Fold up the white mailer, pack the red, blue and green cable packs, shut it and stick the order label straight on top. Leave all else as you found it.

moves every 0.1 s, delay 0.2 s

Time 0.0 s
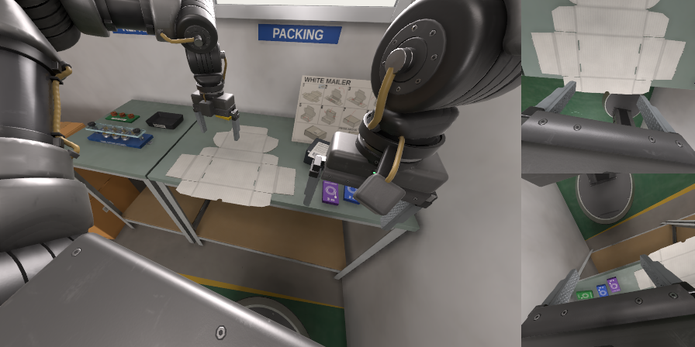C546 R529561287500600500407500538110e589482268 L463579370500600500593500462110e412498336 E521547

hold
B500500502
B500500508
B500500517
B500500526
L498500500 B500500534
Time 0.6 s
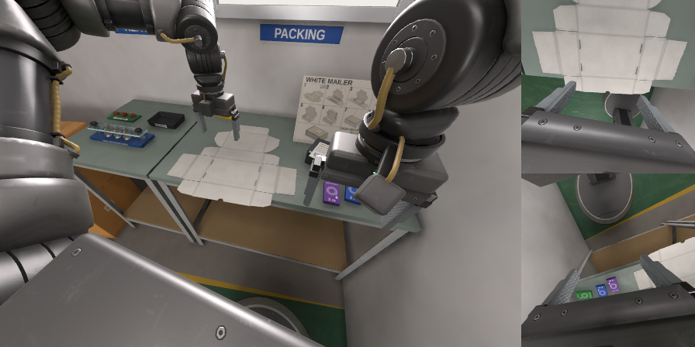C546 R529561287500600500407500538110e589482268 L463579370500600500593500462110e412498336 E521547

B500500541
R499500500 B500500549
B500500556
L499500499 B500500562
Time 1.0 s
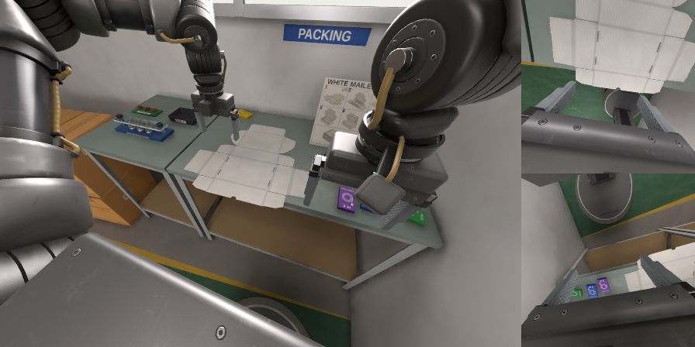C546 R529561287500600500407500538110e589482268 L463579370500600499593500462110e412499336 E521547

B500500566
B500500572
L499499500 B500500577
B500500580
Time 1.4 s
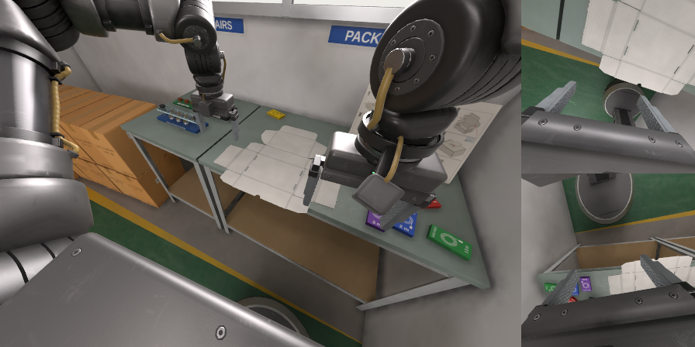C546 R529561287500600500407500538110e589482268 L463579370500600499593500462110e412499336 E521547

B500500582
B500500585
B500500586
B500500586
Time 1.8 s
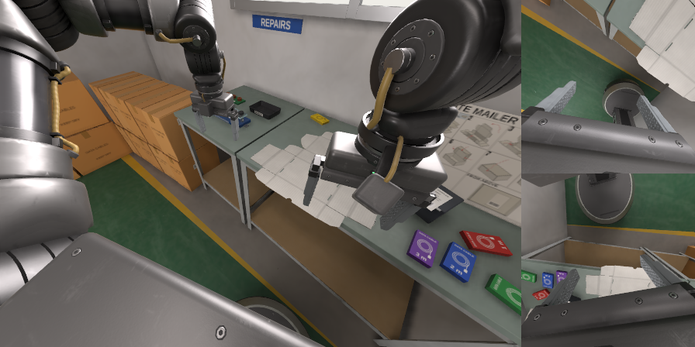C546 R529561287500600500407500538110e589482268 L462579370500600499593500462110e412499336 E521547

B500500585
B500500583
B500500580
B500500577
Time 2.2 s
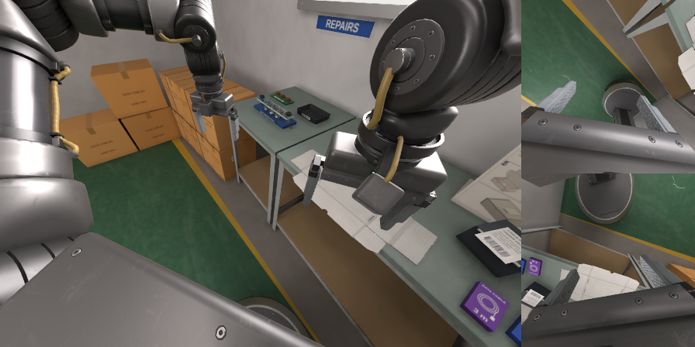C546 R529561287500600500407500538110e589482268 L462579370500600499593500462110e412499336 E521547

B500500573
B500500568
B500500562
B500500556
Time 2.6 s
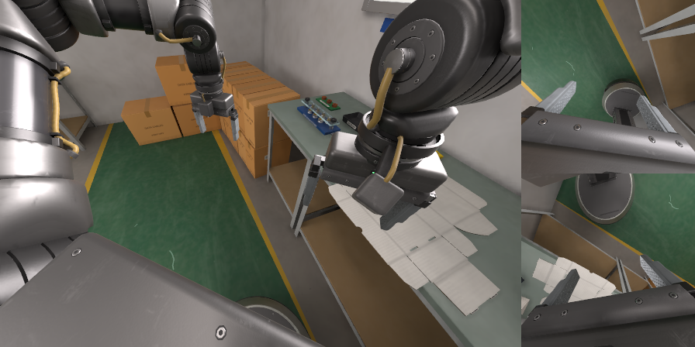C546 R529561287500600500407500538110e589482268 L462579370500600499593500462110e412499336 E521547

B500500550
L502500500 B500500542
B500500535
B500500527
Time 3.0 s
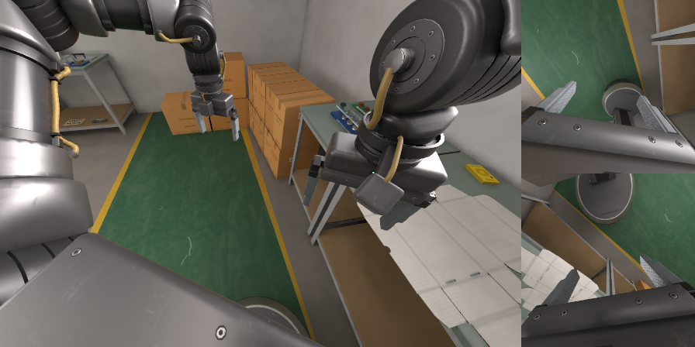C546 R529561287500600500407500538110e589482268 L463579370500600500593500462110e412499336 E521547

B500500518
R501500499 L502499500 B500500509
B503500503
B511500501
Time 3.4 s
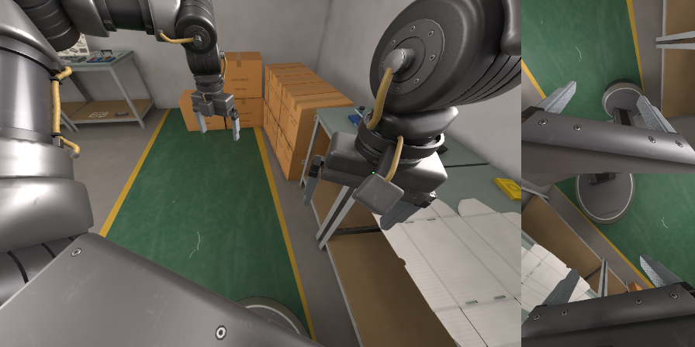C546 R529561287500600500407500538110e589482268 L463579371500600500593500462110e413499336 E521547

R501500501 L500501500 B522500502
B534500504
B545500506
B554500508
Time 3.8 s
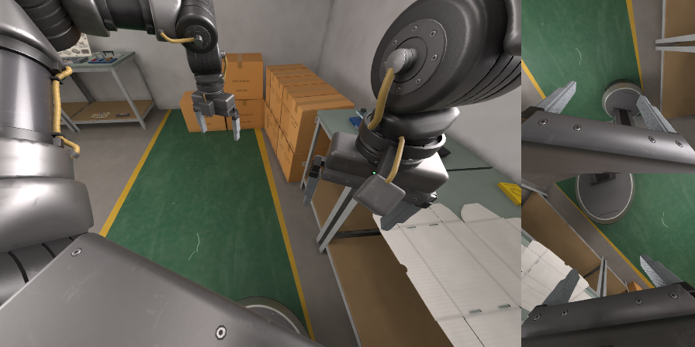C546 R529561288500600501407500538110e590482269 L463579371500600500593500462110e413499338 E521547

B560501509
B565501509
B567501508
B567500507
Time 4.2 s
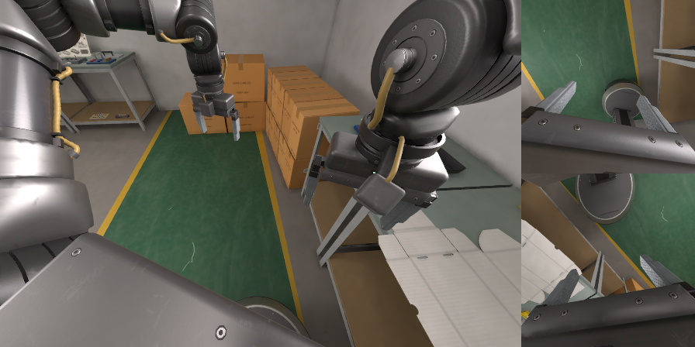C546 R529561287500600500407500538110e589482268 L463579371500600500593500462110e412499337 E521547

B564501508
B560501508
B553500507
B544500504
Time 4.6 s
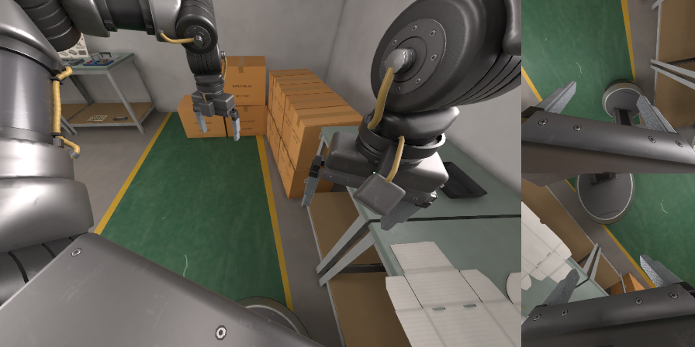C546 R529561287500600500407500538110e589482268 L463579370500600499593500462110e412499336 E521547

B534500505
L500498498 B523500504
B511500501
B502500497
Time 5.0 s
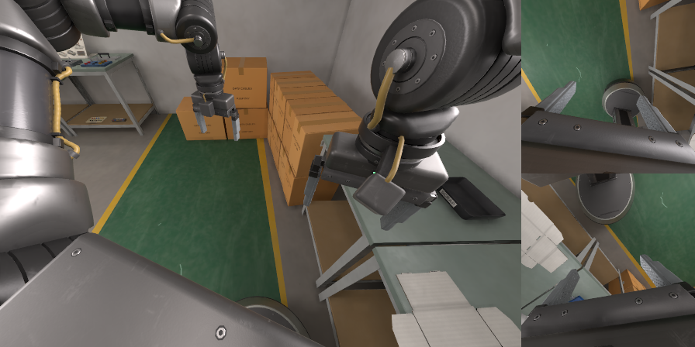C546 R529561287500600500407500538110e589482267 L463579370500600499593500462110e412498336 E521547

B499500490
B499500481
B500500471
L503501501 B500500462
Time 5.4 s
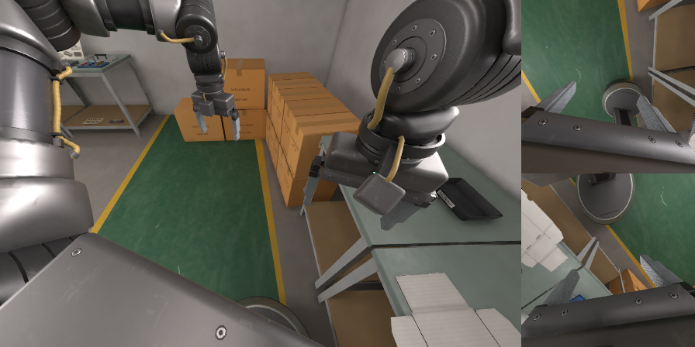C546 R529561287500600500407500538110e590482269 L463579371500600500593500462110e413499337 E521547

R502500500 B501500455
B500500448
B500500441
L501500500 B500500435
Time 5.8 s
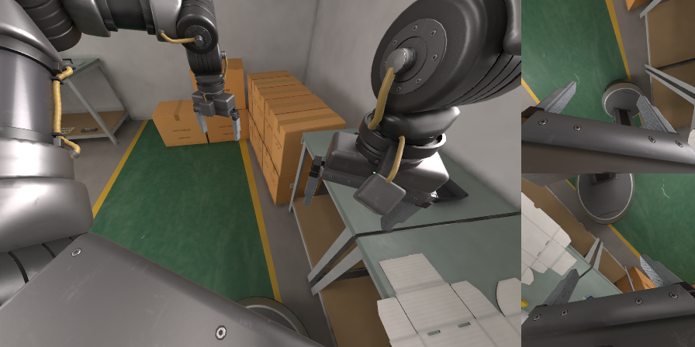C546 R529561287500600500407500538110e590482268 L463579370500600499593500462110e413499336 E521547

B501500430
B500500424
B500500420
R501500498 L501499499 B500500418
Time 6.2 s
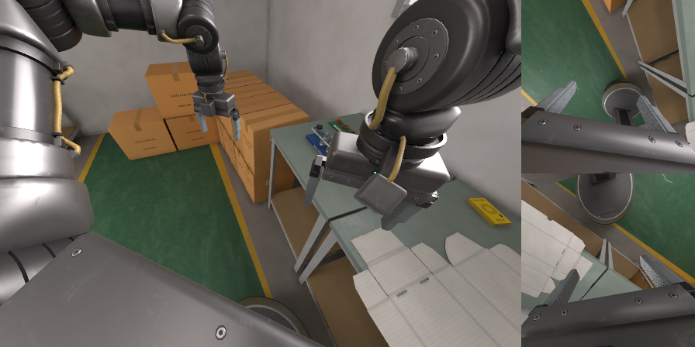C546 R529561287500600500407500538110e590482268 L464579370500600499593500462110e413499336 E521547

B501500416
B501500416
B500500415
B500500416
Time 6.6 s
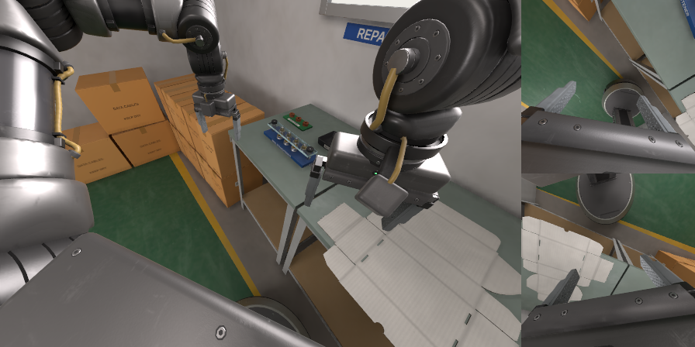C546 R529561287500600500407500538110e590482268 L464579371500600499593500462110e413499337 E521547

B500500417
B501500421
B501500426
B500500430
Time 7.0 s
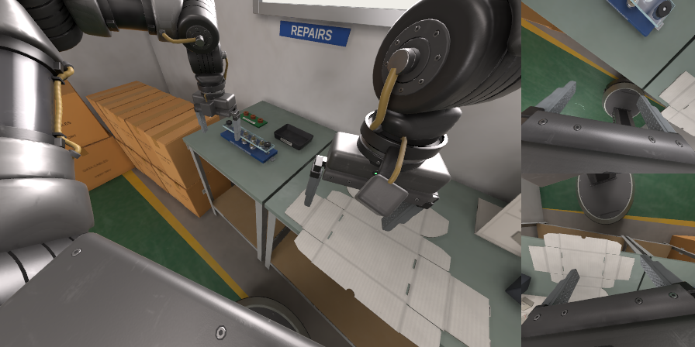C546 R529561287500600500407500538110e589482268 L464579371500600499593500462110e413499337 E521547

L499500500 B500500436
B500500441
B500500448
R499500501 L499500500 B500500456
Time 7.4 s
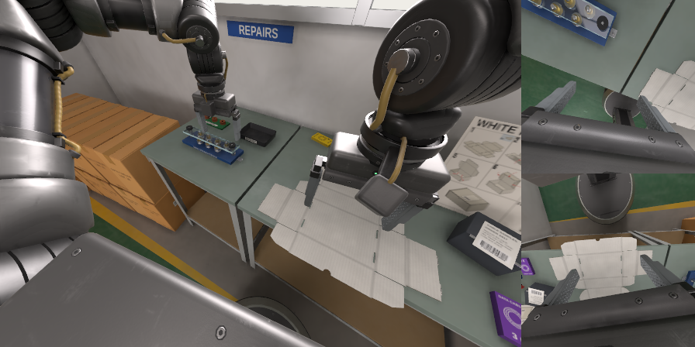C546 R529561287500600500407500538110e590482268 L464579371500600499593500462110e413499337 E521547

B501500465
B501500473
L499500500 B500500481
B500500491
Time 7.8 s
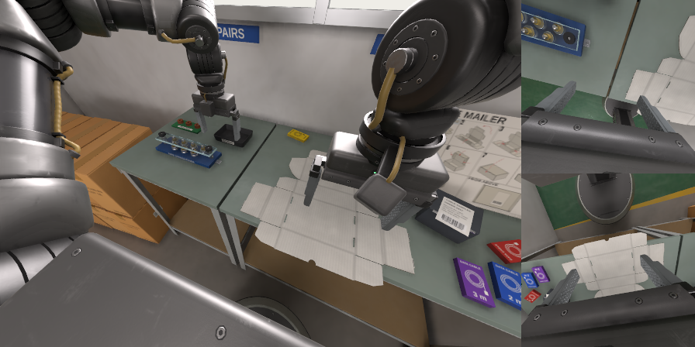C546 R529561287500600500407500538110e589482268 L463579371500600499593500462110e413499337 E521547

L498499499
hold
hold
hold
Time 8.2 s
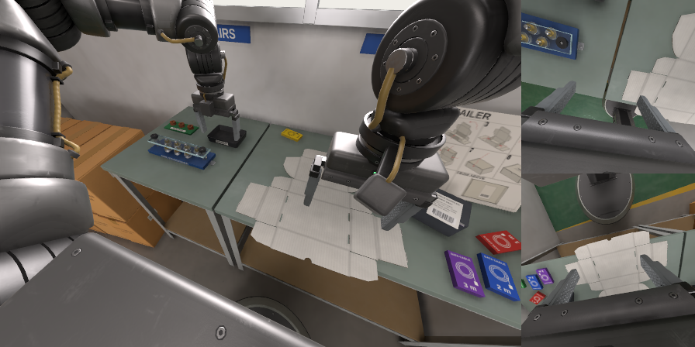C546 R529561287500600500407500538110e589482268 L463579370500600500593500462110e412499336 E521547

hold
E497501
E478503
E448508
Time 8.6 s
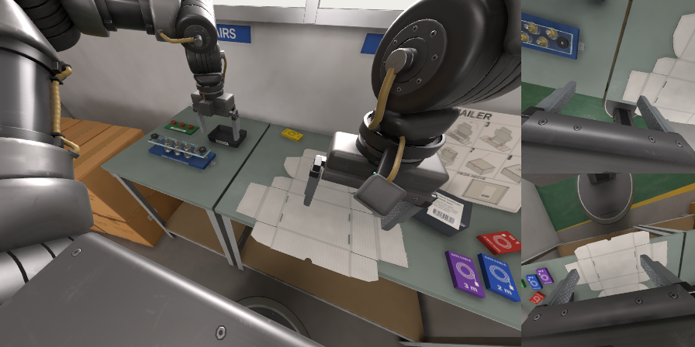C546 R529561287500600500407500537110e589482268 L463579370500600500593500463110e412499336 E521547

E417513
E398517
E401517
E424513
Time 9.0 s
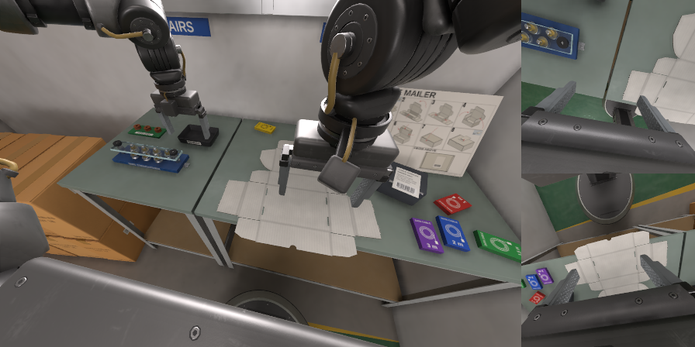C549 R512560296500600500401500511110e575481294 L426578357500600499599500490110e386498311 E505549

hold
hold
hold
hold
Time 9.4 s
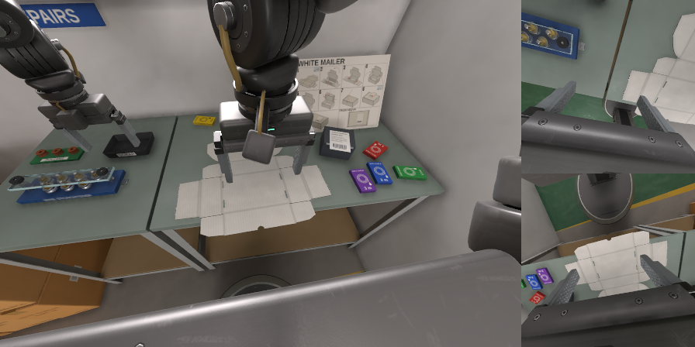C551 R495559299500600500401500485110e557480313 L396577336500600499599500515110e370497281 E490552

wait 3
R500499500 L500499500
R500495500e500495500 L500494500e500495500
R500488500e500488500 L500488500e500488500
R500482500e500481501 L500482500e500481500
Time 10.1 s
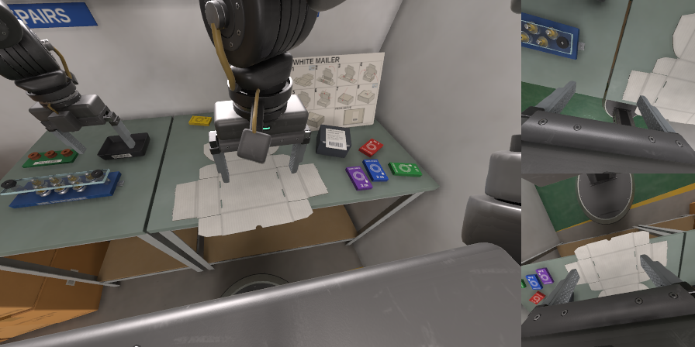C551 R494559299500600500401500484110e556480314 L395577336500600499599500516110e369496280 E490552

R501477499e500478500 L500477499e500478500
R500473499e501475498 L500472499e501475499
R500473500e501475498 L501473500e501476499
R500474500e501476498 L501475500e501476500
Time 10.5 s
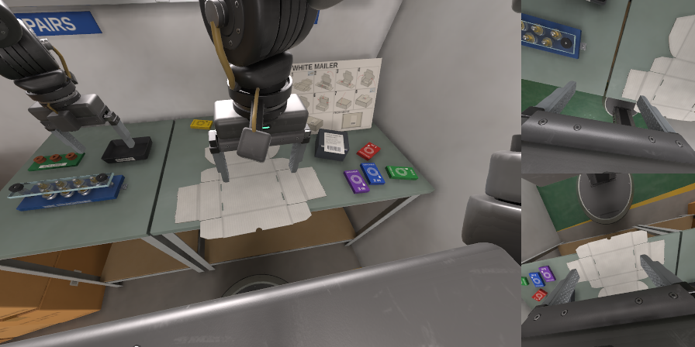C551 R495558299500600500401500484110e556479313 L395577336500600499599500516110e369495280 E490552

R500478500e500478500 L500479500e500478500
R500479500e500479500 L500479500e500478500
R500479500e500479500 L500478500e500479500
R500479500e500479500 L500479500e500479500
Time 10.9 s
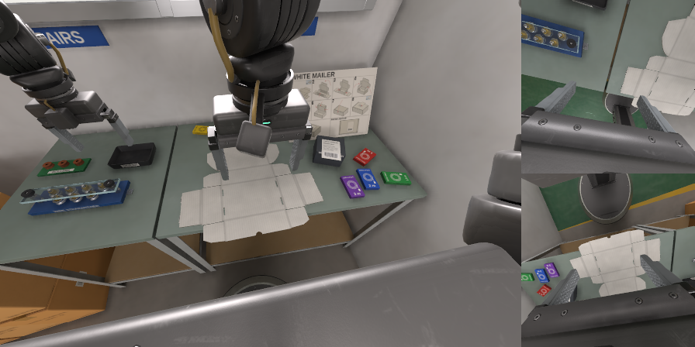C551 R494557299500600500401500484110e556478313 L395576336500600500599500516110e370495280 E490552

R500478500e500479500 L500479499e500479500
R500480500e500479501 L500480499e499480500
R500479500e500478500 L500478500e500479500
R500478500e500478500 L500478500e500478500
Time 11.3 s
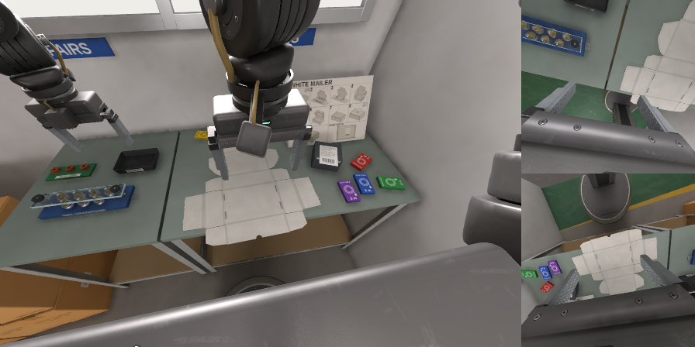C551 R494557299500600500401500484110e557478313 L395576336500600499599500516110e370495280 E490552

R500479500e500479501 L500479500e500478500
R501479499e500479501 L501479500e500479500
R501479499e500478500 L500479500e500479501
R500478500e500478500 L500478500e500478500
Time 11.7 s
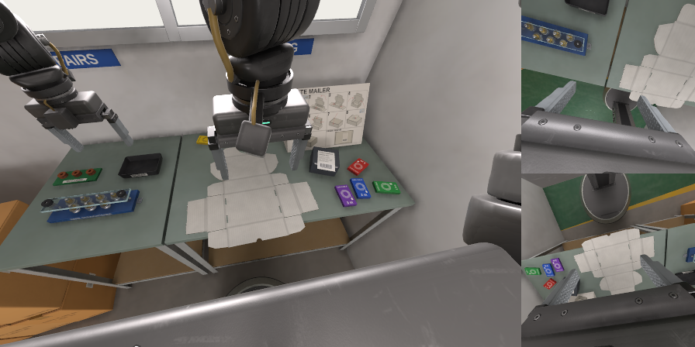C551 R494557299500600500401500484110e557478313 L395576336500600499599500516110e370495280 E490552

R500481500e499480502 L500481500e499480501
R500487500e498484503 L500486500e499483501
R500494500e499491502 L500494500e499491501
hold
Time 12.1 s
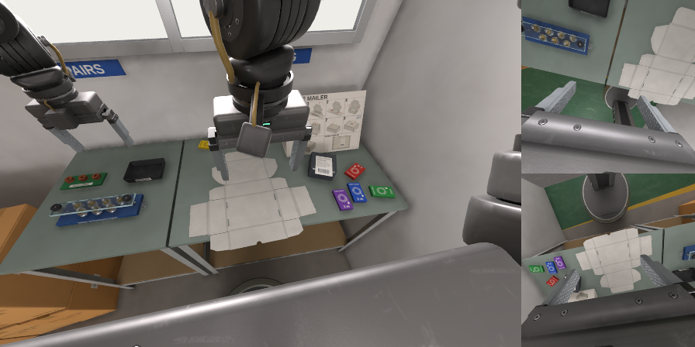C551 R495558299500600500401500484110e556479314 L395577336500600499599500516110e369496280 E490552

hold
hold
hold
R500499499500523500500 L508509499502508499492
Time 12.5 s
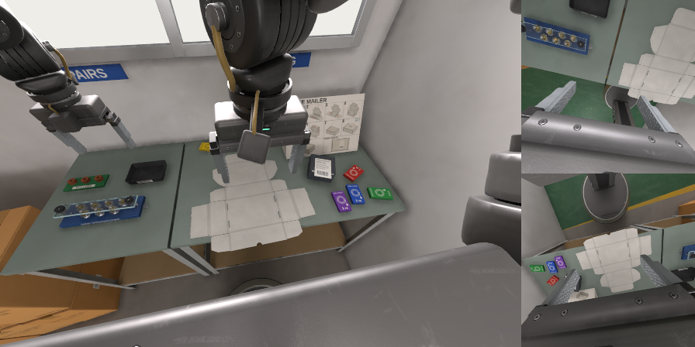C551 R494559299500600500401500484110e556480314 L395578336500600499599500516110e369497280 E490552

R500499500500546500500 L516519498504515497484
R500500500500557500500e500500500 L520526497505519496500
R500500500500558500500e503493493 L519526498506520496480
R500500500500558500500 L519525498506520497500
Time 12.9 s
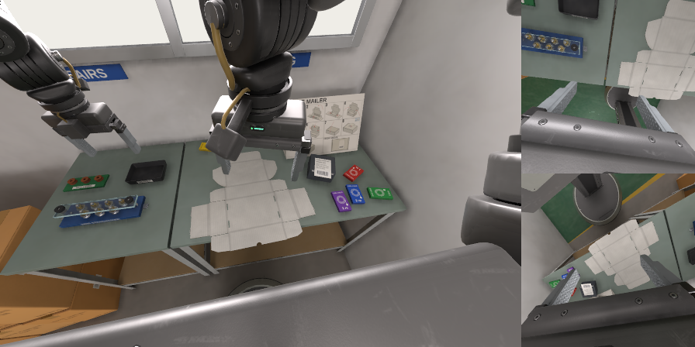C551 R494559299500600500406500534110e556481314 L400584335503600503600497499094e366501280 E490552

R501499499500558500500e501497498 L520524498506519498492
R501499500500558500500 L520525498506519498500
R501500501500558500500 L520526499507519498492
R500500500500558500500 L519526498507519498500
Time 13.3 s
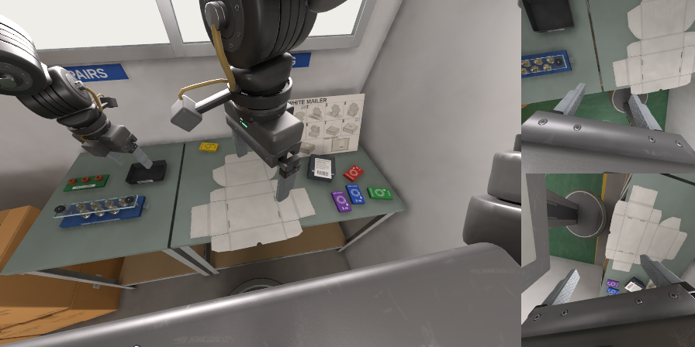C551 R495559299500600500461500592110e556479313 L408595334509599510596495471078e364507282 E490552

R499500500500559500500e500501501 L519526498507519498492
R499500499500558500500 L519525498507519498500
R500500499500558500500 L520525497508519499493e499515507
R501499500500558500500 L520524498508518500500
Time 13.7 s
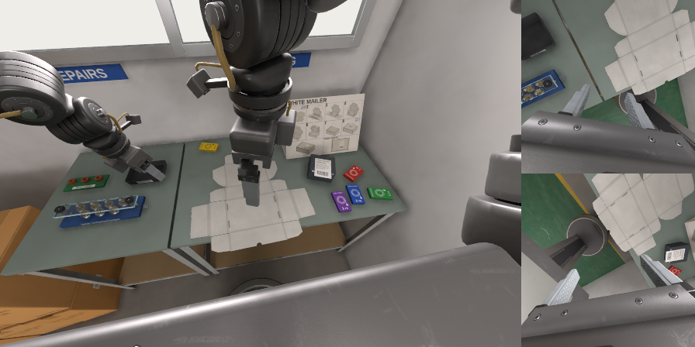C551 R494559299500600500540500591110e556480314 L416606333515597516584496446062e362514285 E490552

R501500501500559500500e501498498 L520525498508518500492
R500500500500559500500 L520525498509519500500
R501503501500555500488 L519525498509519500492
R506519509500541504500 L518525498509518501500
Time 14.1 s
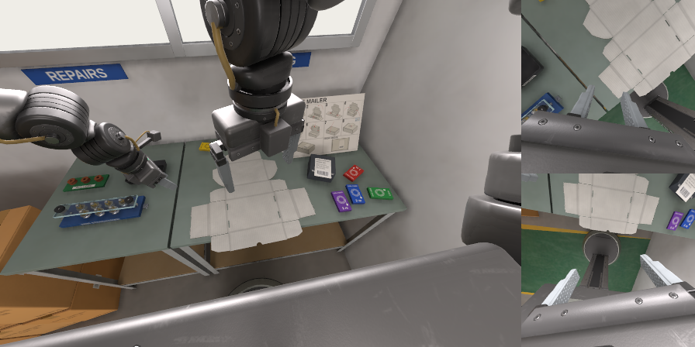C551 R494559299500600500595500532110e556480314 L424616332520595523567504426047e362521289 E490552

R512538519500527508475e523528525 L519526498509518501492
R517549525499518510500 L520526499509518502500
R518550525499516510477 L521525500510517502492
R517550524500516510500 L520525499510517502500
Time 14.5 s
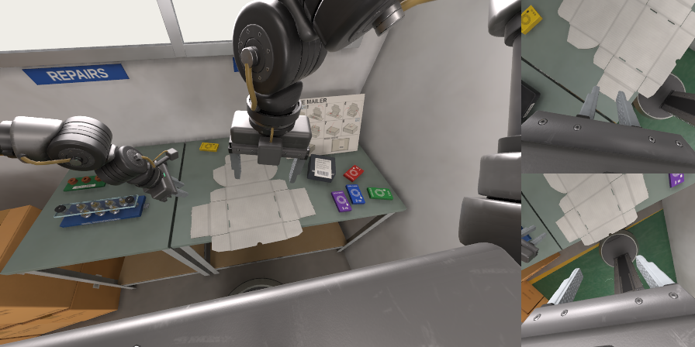C551 R499572305491600501599509487085e564490323 L432627332526592529545515412031e363531293 E490552

R515549523500517510488 L519525497510517502492e505527509
R514549523500517510500 L518525497511517502500e503531507
R515549524501516510488 L519525498511517502493e498539502
R517550524501516510500 L519525498511517503500e498540500
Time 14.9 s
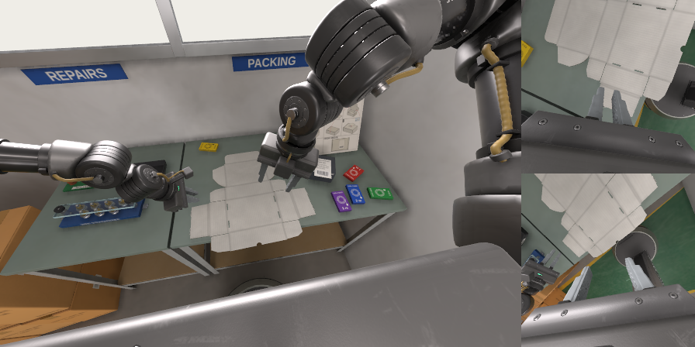C551 R505592315478597504591522465061e577510332 L440636331531588535523529407015e365541297 E490552

R516550524500517510488 L519526498511517504493
R516549524500517510500 L519525498512516504500
R516550524501517510488e542556493 L518524497511515504500
R515549525501516510500 L511515498507510502500
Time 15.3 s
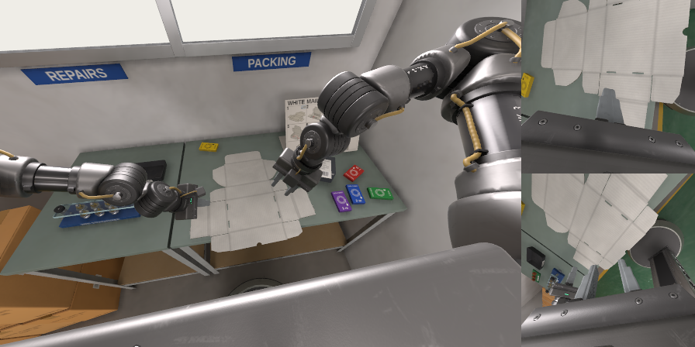C551 R511613324466593510576534445037e591534335 L447647330536584541499544410000e366557297 E490552

R515549525500516510488
R516549524500517510500 L500500500
R516550525501517511488
R516550525501517511500
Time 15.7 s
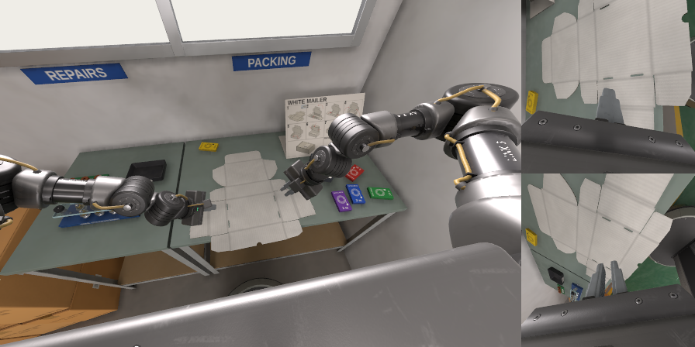C551 R518633334457588519556543429012e607556327 L450651330538582543490549414000e366562297 E490552

R516547524501516510500e525538471
R510529516501510506500e513521483
R503511508
hold
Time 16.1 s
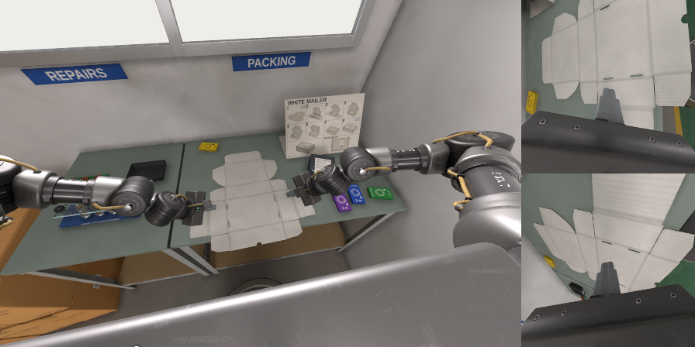C551 R524652342452583529535549420000e617572317 L450651330538582542490549414000e366563297 E490552

R498498501 L499500500501500500500
L500500500
hold
hold
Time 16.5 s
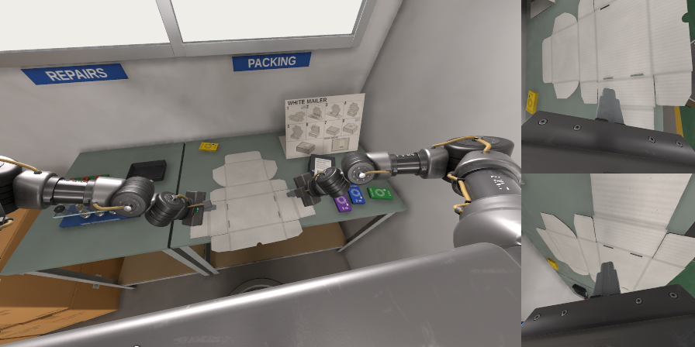C551 R524651343452582530534549420000e618572317 L450651329538582543490550414000e366563297 E490552

hold
R499521501 L500521501
R499542502 L500542502e506531497
R500551501 L500551500499500501500
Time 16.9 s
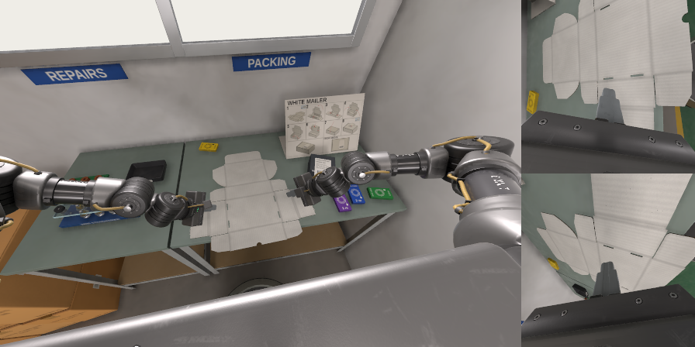C551 R524654344451582530534550420000e617574317 L450654330538582543490550414000e366565297 E490552

R500543501 L500543501
R500531500 L500531499
R500518499 L499518499
R500508499 L499509499
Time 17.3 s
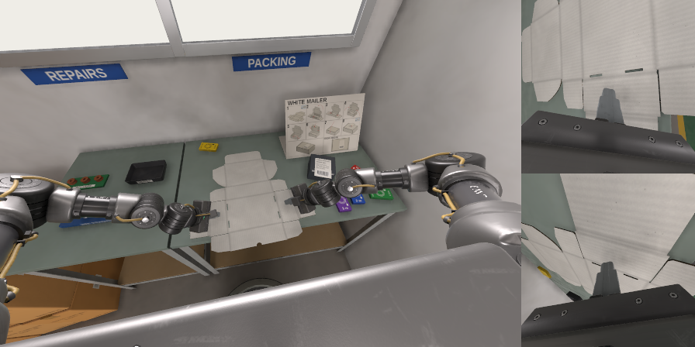C551 R524671343451582530534549420000e614584314 L450671330538582542490549414000e370578295 E490552

hold
hold
hold
R495503487 L495502489
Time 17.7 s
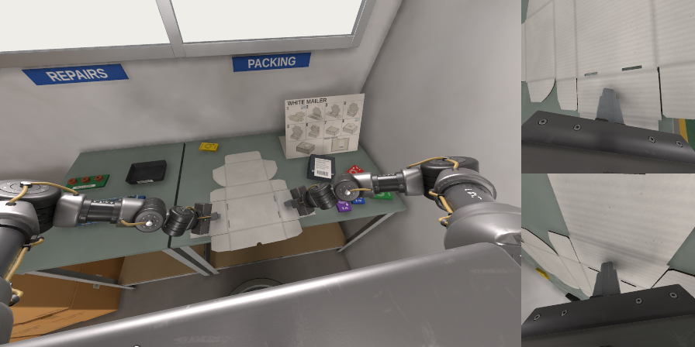C551 R524673344451582531534550420000e613586314 L450673330538582543490550414000e370580295 E490552

R489503474e497507498 L489503478e483510478
R485503462e496511497 L484503468e477512470
R483503459e495514496 L483504465e478509471
R484504461e494516495 L484504467e482505476
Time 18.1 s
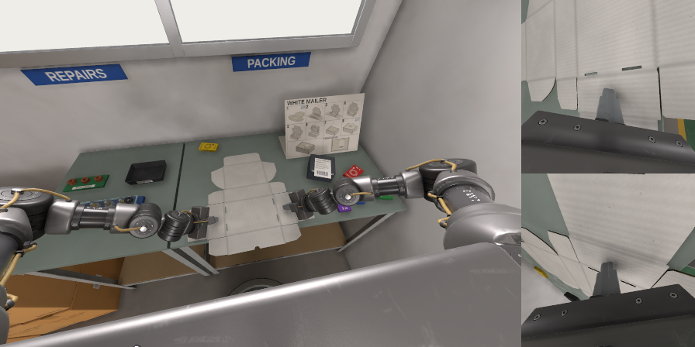C551 R520673336451582531534551421000e612588313 L447673324538582543490550414000e364582288 E490552

R487503470e494513496 L487503474
R492504481e496509498 L493504483
Re498505499
L499503497
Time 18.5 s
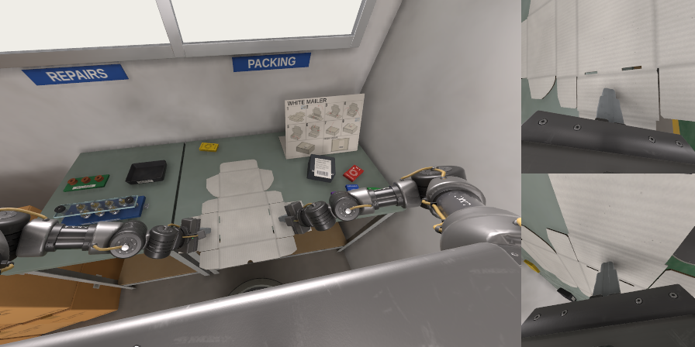C551 R516673325452582531534550421000e611593311 L442673314538582544490550414000e358584280 E490552

hold
hold
R503492490504498504510 L498492490504502498510
R508483483508496507500 L496483481510503497500
R514482477512495509500 L495482473515504496500
